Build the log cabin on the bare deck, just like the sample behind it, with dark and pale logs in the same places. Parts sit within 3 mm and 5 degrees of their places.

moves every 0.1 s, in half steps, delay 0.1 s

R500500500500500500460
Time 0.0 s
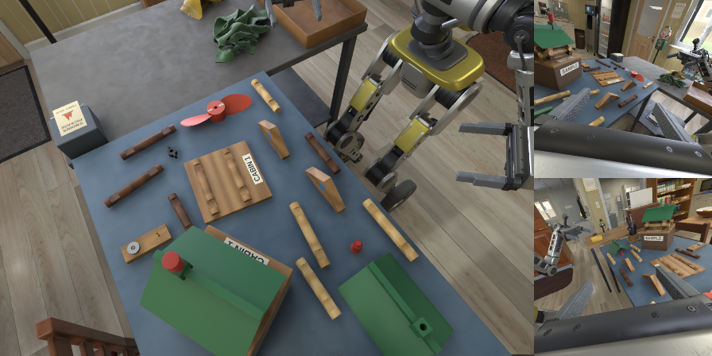C561 R515632436518524405402498481110e543664530 L589634335408523532533501595110e665671363

R504512484507498501460
R512530458517494503460
R518544435524490504500
R520554421530488507500e418466468
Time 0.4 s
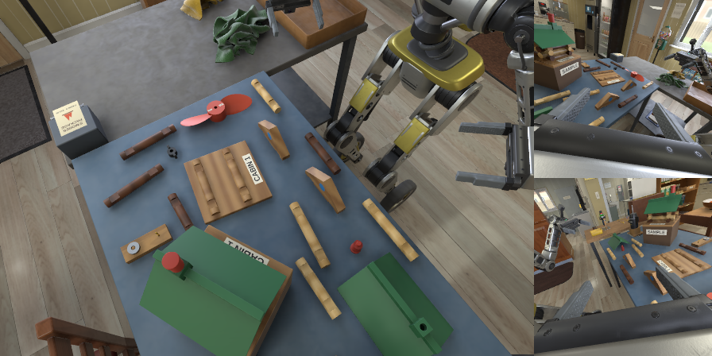C561 R517638427522535409403499476110e535659529 L589634335408523531533501595110e665671363

R522560414534486509500e413476437
R523564413535486510471e422492406
R523564410537488512500e436504386
R523564410535488513500e450506375
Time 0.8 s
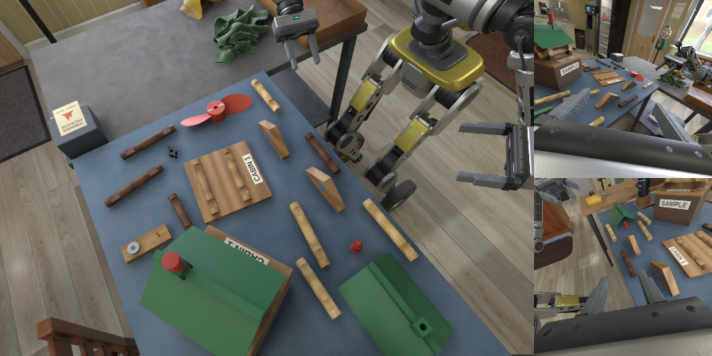C561 R522651410527556422406499467052e521657517 L589634335408523531533501595110e665671363

R523562410534486514500e463502368
R522562411535486516500e476496367
R521564412535486516500
R521566415532486516500
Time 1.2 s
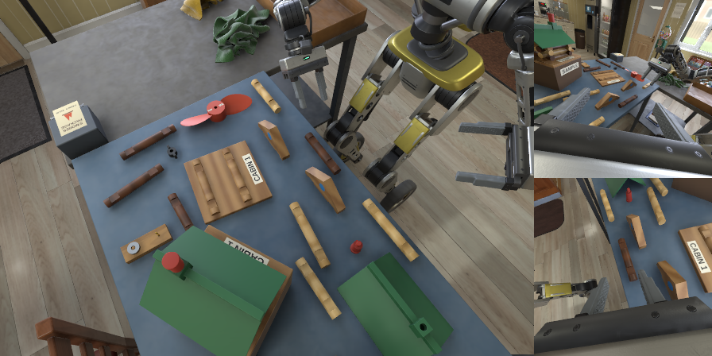C561 R526664390527577443410500457052e512657489 L589634335408523531533501595110e665671363

R518566432525490514500
R512562455515494510500
R506546477508496506500
R503520492
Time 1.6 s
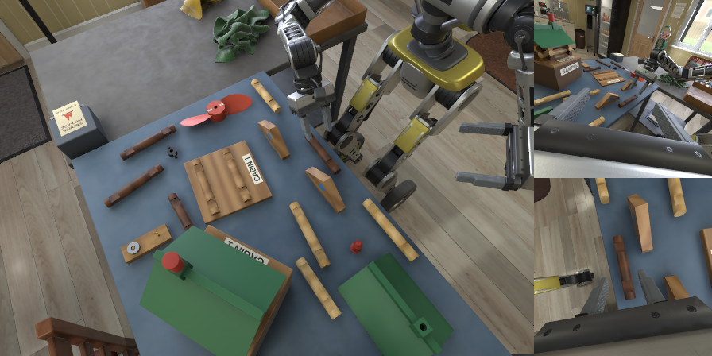C561 R529679378524588459413500451052e513655469 L589634335408523531533501595110e665671363

hold
R500500500
hold
R503512494
R509532486
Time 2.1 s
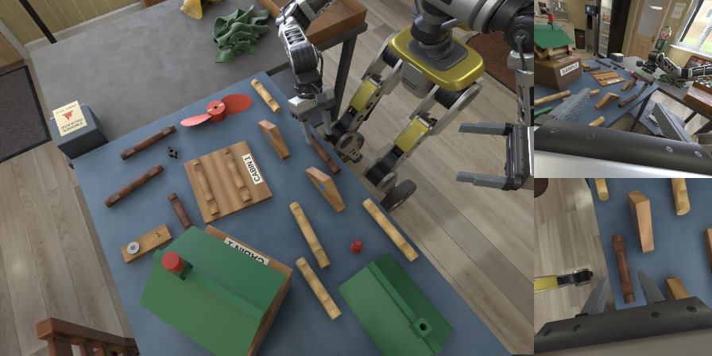C561 R529680377523588459413500450052e514655467 L589634335408523531533501595110e665671363

R511544480
R511544480
R510536485
R506524489
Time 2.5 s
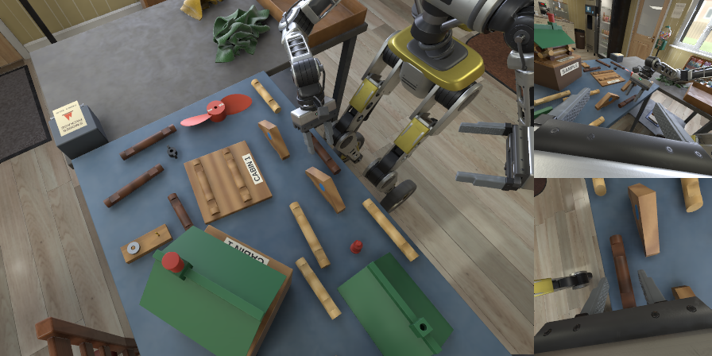C561 R532688373523588459413500450052e517658465 L589634335408523531533501595110e665671363

R504514493
hold
R500502500
R500500500500500500460
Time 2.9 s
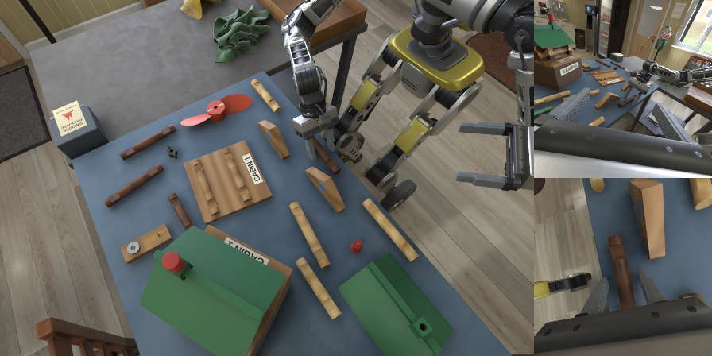C561 R533692372523588459413500450052e518659464 L589634335408523531533501595110e665671363

R500500500500500500460
R500500500500500500468
hold
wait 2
R493474504500516500500
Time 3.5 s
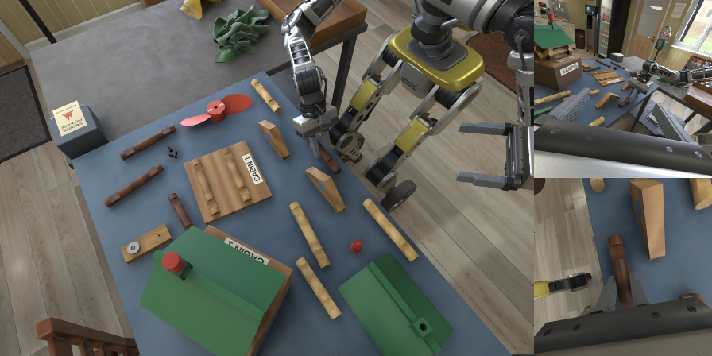C561 R533692372523588459413500450023e518659464 L589634335408523531533501595110e665671363

R484446510500532500500
R470438524500544500500e490496518
R457442536501552499500e490500527
R450448546501554499500
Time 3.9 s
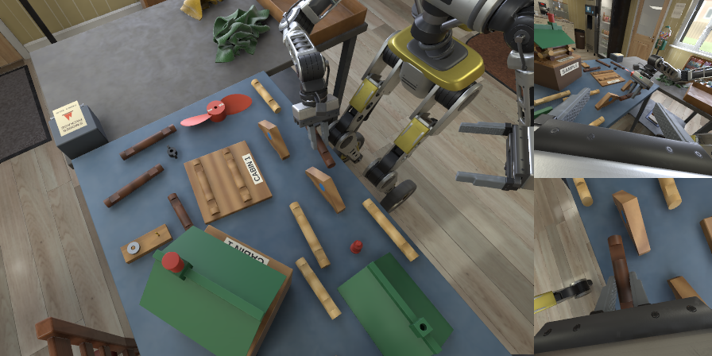C561 R529683374514588455405500470023e516658467 L589634335408523532533501594110e665671363

R447452549503554500500
R446456550503556500500
R446458550503554500500
R453464546503546500500
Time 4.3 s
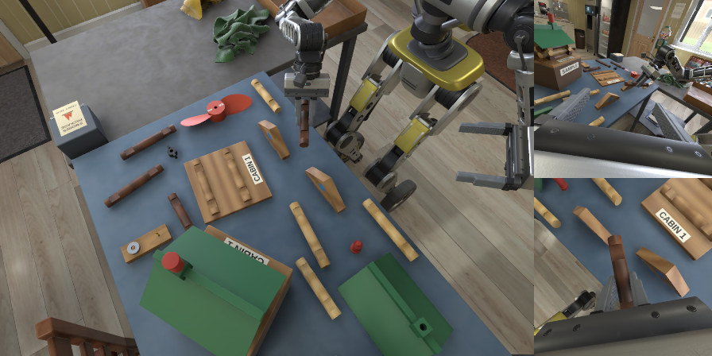C561 R517672385495589454401500512023e513657474 L589634335408523532533501594110e665671363

R463472536500536500500
R480484520500520500500e490488510
hold
hold
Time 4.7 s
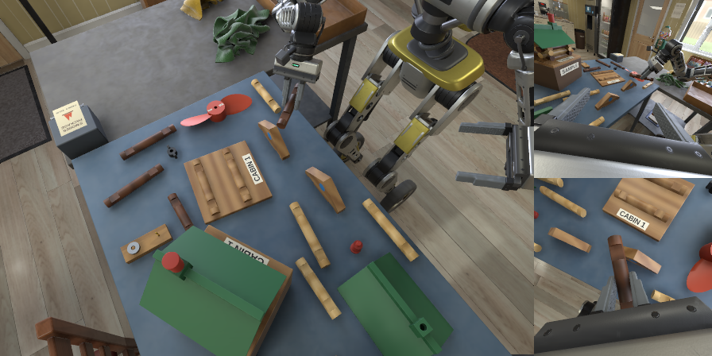C561 R509665393483589458408500539023e510654477 L589634335408523532533501594110e665671363

hold
hold
hold
B504500505
B514500518
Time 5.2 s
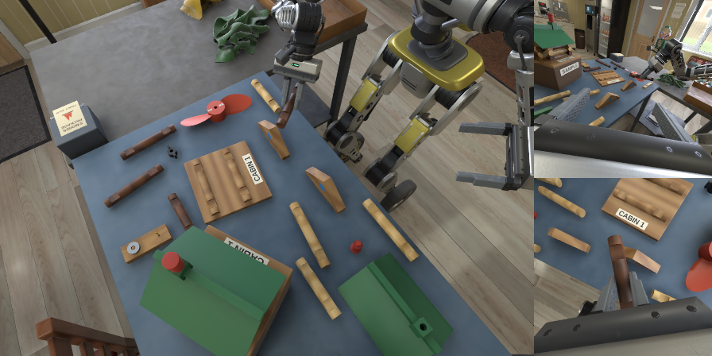C561 R509665393483589458408500538023e510654477 L589634335408523531533501594110e665671363

B527501536
R499502496 L500502497 B538502550
B544502557
B542502555
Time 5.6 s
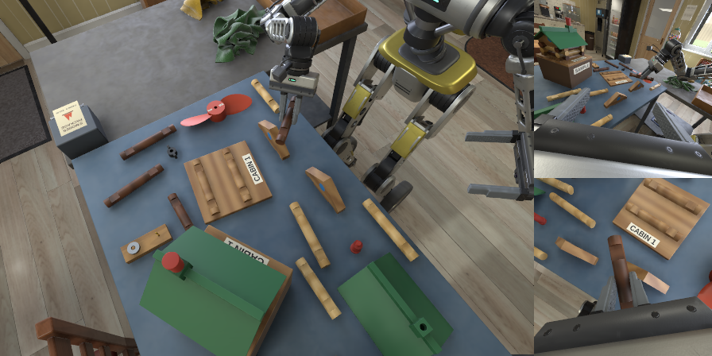C561 R507665377487589457404500529023e500654460 L592634326405523522523502597110e665671362

B534501544
B521501528
B509501509
R500498504 L499498503 B511500494
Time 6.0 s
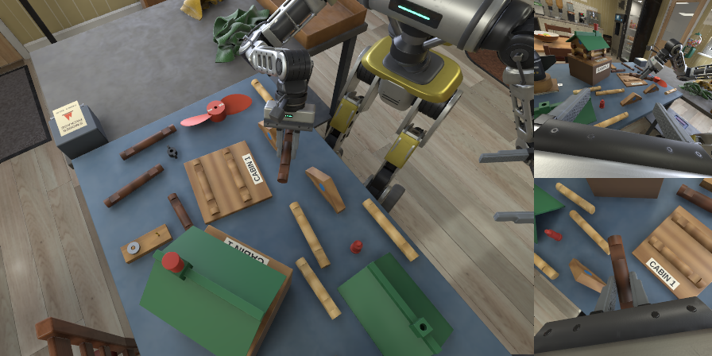C561 R506666352493589456401500515023e487654435 L597634314403523509510501600110e664671360

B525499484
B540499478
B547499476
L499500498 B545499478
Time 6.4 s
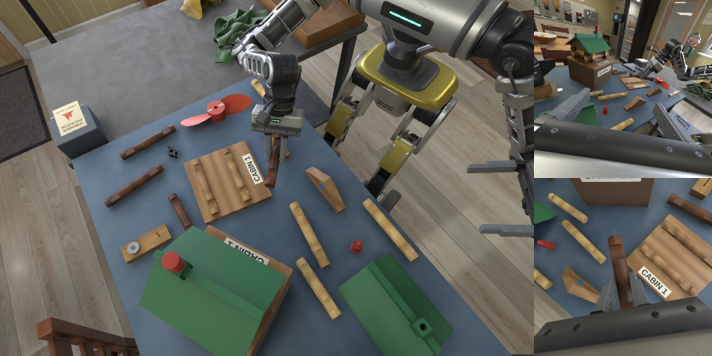C561 R496665349491589456402500519023e481654432 L585634307404523513514501599110e655671350

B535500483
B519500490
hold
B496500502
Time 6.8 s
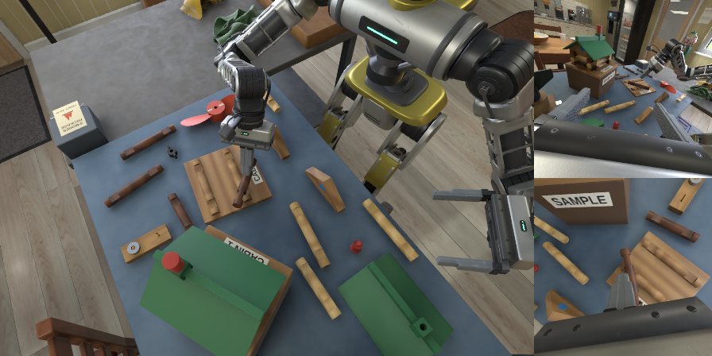C561 R481666342490589456403501525000e470654426 L568634296404523518519501598110e640671335

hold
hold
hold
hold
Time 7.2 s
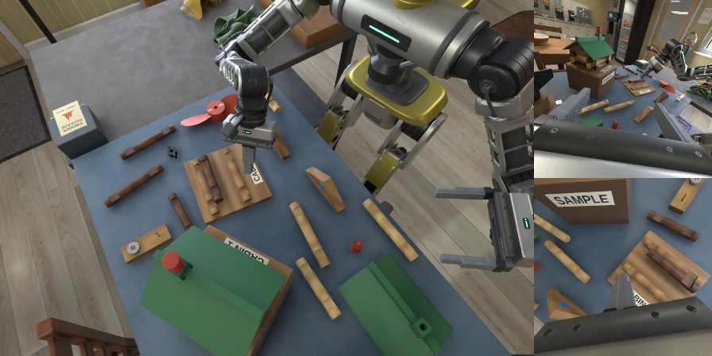C561 R482665343489589456403500524000e471654426 L569634297404523518519501598110e641671336

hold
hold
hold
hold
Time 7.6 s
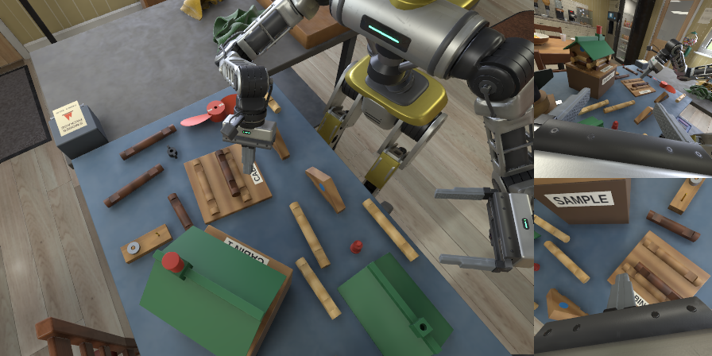C561 R482665343489589456403500524000e471654426 L569634297404523518519501598110e641671336

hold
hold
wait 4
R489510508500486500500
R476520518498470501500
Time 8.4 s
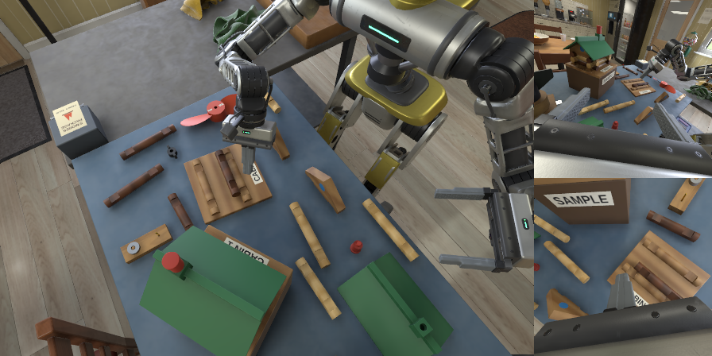C561 R482665343489589456403500524000e471654426 L569634297404523518519501598110e641671336

R463526524497458500500
R460530527499452498500
R460532529497450500500
R461530528497452500500
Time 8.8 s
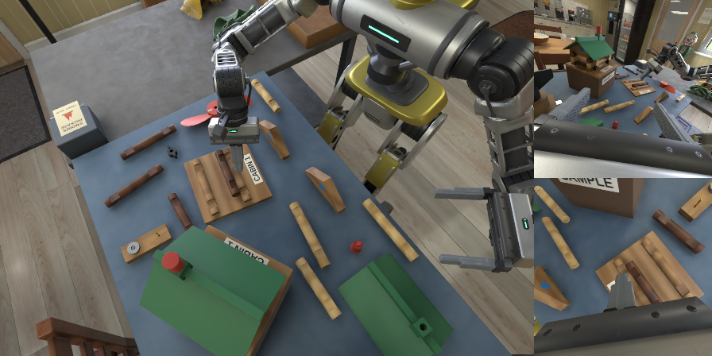C561 R474672349505589454401501490000e468652441 L569634297404523518519501598110e641671336

R466526525498458501500
R473522520498466501500
R484512512500480500500
hold
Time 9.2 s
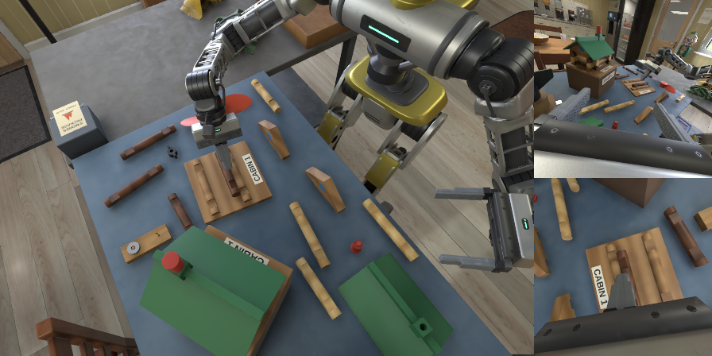C561 R468677354517588456407500464000e467651446 L569634297404523518519501598110e641671336

R500500500
hold
R500502500
R500514500
R503526500
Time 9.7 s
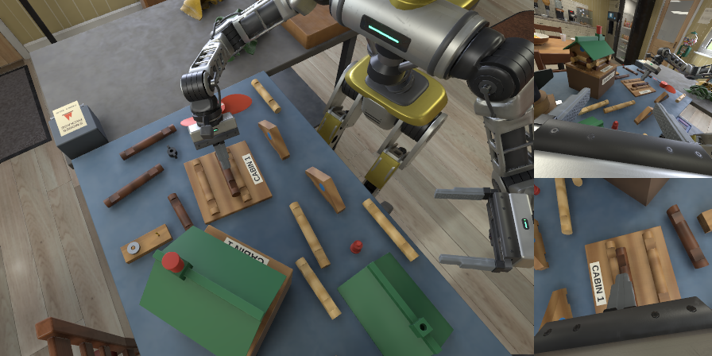C561 R467677354519588457408500461000e467651446 L569634297404523518519501598110e641671336

R503528500
R500522500
R500516500
R500510500
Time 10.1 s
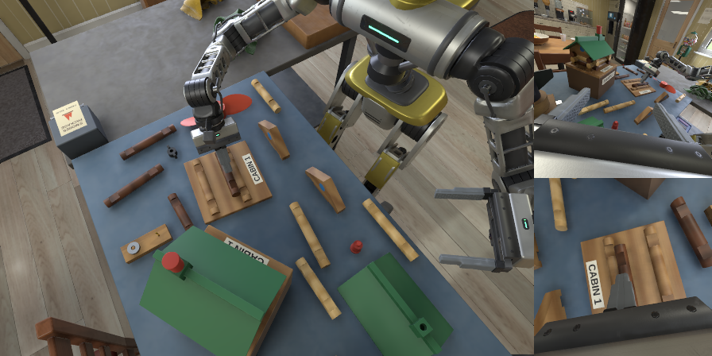C561 R467683354519588457408500461000e468652447 L569634297404523518519501598110e641671336

R496506498
R492506496
R490506497
R492508496
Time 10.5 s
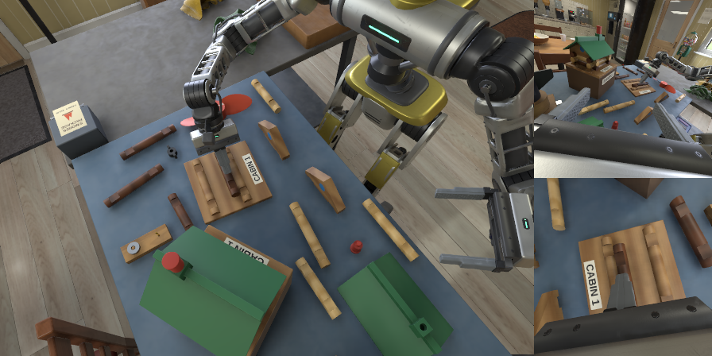C561 R467683354519588456408500461000e468652447 L569634297404523518519502598110e641671336

R492508496
R493508498
R496506498
hold
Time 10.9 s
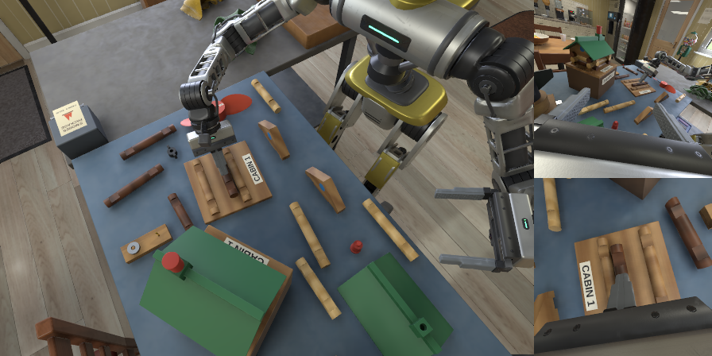C561 R465683353519588456408500461000e468652446 L569634297404523518519501598110e641671336

R500500500
R501494502501500502532
R503486500
R503480500500500500500
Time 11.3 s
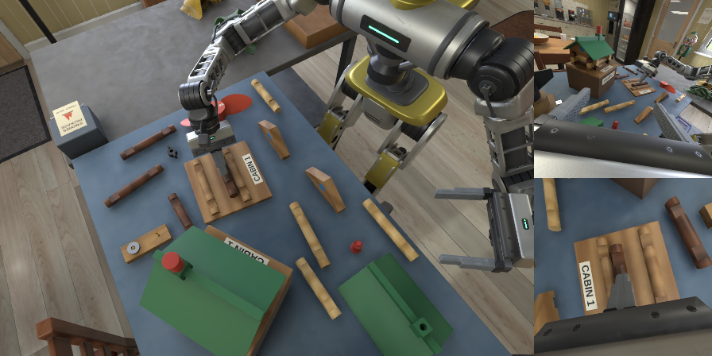C561 R464683353518588457408500461000e467652445 L569634297404523518519501598110e641671336

R501484502
R501492502
hold
hold
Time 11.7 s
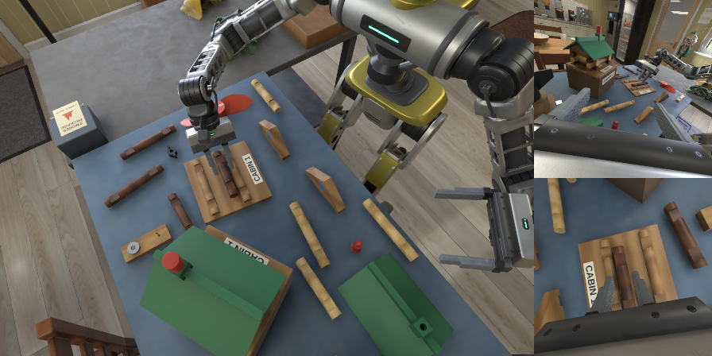C561 R465680353518588457408500461032e467651445 L569634297404523518519501598110e641671336

hold
R499516506
R497530510
R497530510
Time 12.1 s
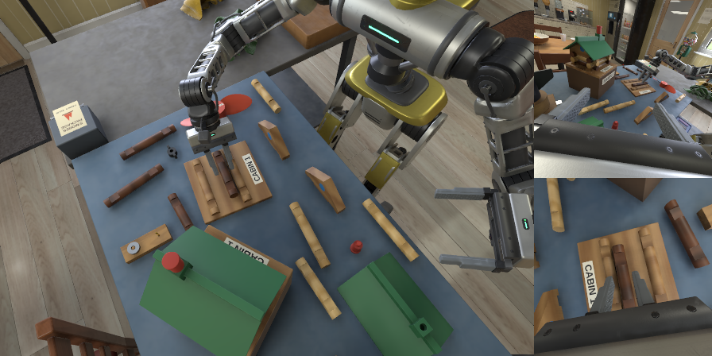C561 R465682354518588457408500461032e467651446 L569634297404523518519501598110e641671336

R500522503
R500514500
R499506498
R493500498
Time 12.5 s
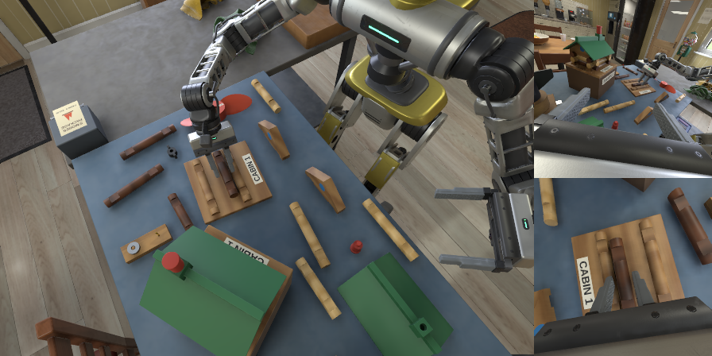C561 R464686355518588457408500461032e468653448 L569634297404523518519501598110e641671336

R489500495
R489502495
R489504495
R488506494
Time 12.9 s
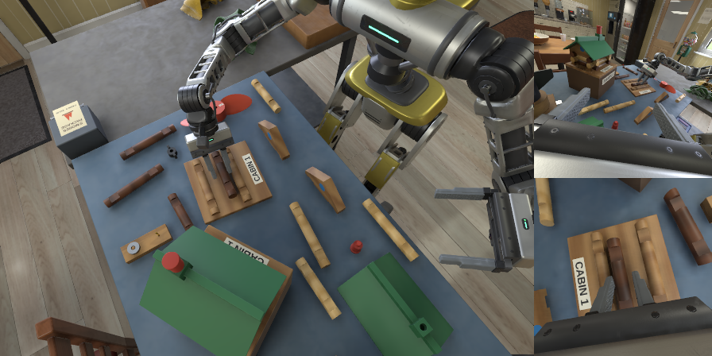C561 R462687354518588457408500461032e468653447 L569634297404523518519501598110e641671336

R491506494
R496506498
R501506502e506508501
R504506502
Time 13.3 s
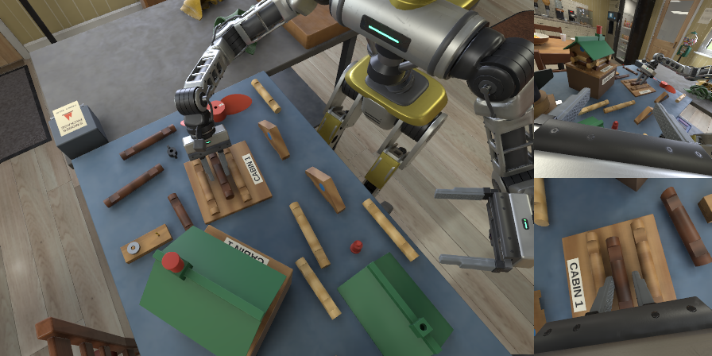C561 R461688353518588457408500461032e468653446 L569634297404523518519501598110e641671336

R503504500
hold
R500500500500502500468
hold
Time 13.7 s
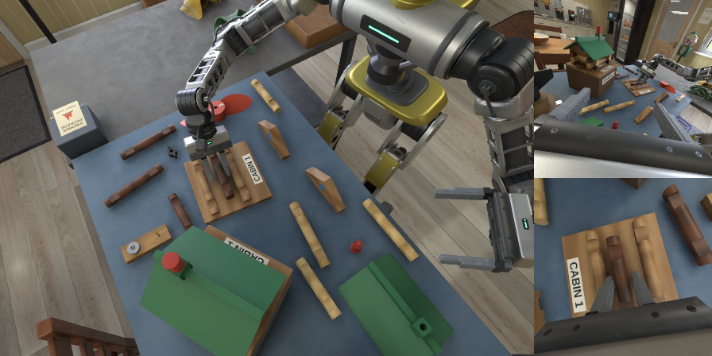C561 R461689353518588457408500461030e468654446 L569634297404523518519501598110e641671336

R498500501500500500500
hold
R500500500
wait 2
R497486500500522500500
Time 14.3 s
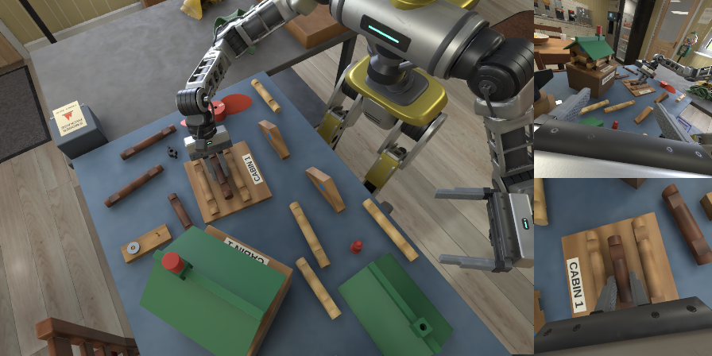C561 R461689353518588457408500461023e469654446 L569634297404523518519501598110e641671336

R494474499500546500500
R492474503500558500500
R492480506500560500500
R490484510500560500500
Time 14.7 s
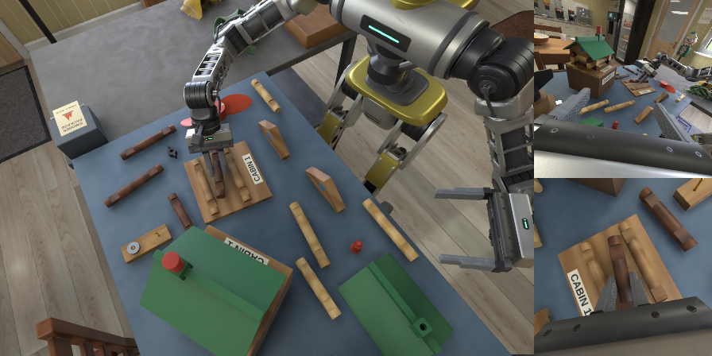C561 R460684354502588453400500495023e469654449 L569634297404523518519501598110e641671336

R489486513500560500500
R492490516500560500500e514518495
R493494518500562500500
R491496519500562500500
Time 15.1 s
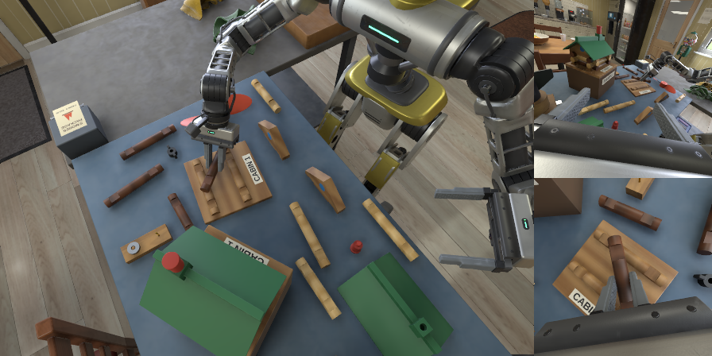C561 R458681357481588457408500540023e472658448 L569634297404523518519501598110e641671336

R490498520502560499500
R491498521502560499500e495496484
R492498523500560500500e480476490
R492500523500556500500e477472489
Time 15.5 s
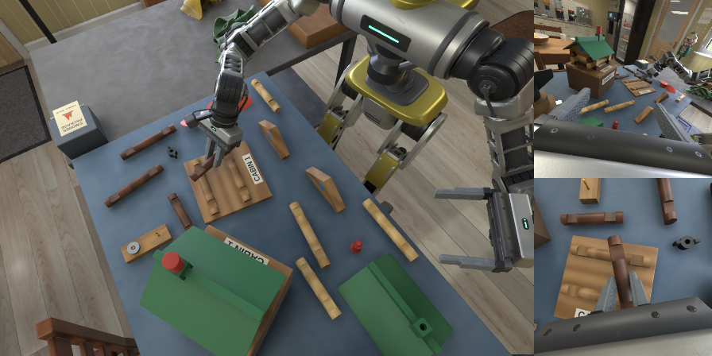C561 R456681361464588471437500577023e471657445 L569634297404523518519501598110e641671336

R494502519500546500500e483476487
R497500512500528500500e490486493
hold
R500500500
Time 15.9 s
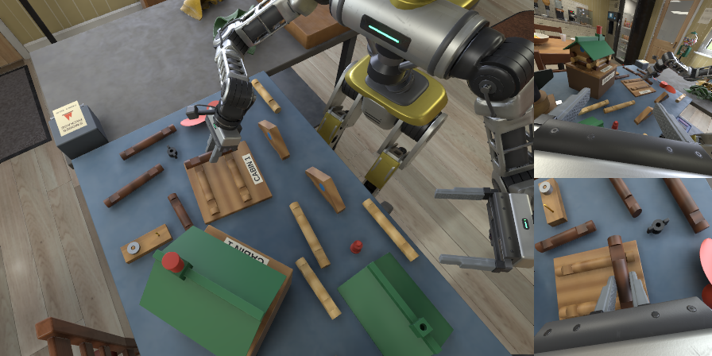C561 R455681365456588482461500592023e468653443 L569634297404523518519501598110e641671336

hold
R502502499
R502514499e495494504
R500528500e491488509
R500530500e493490508
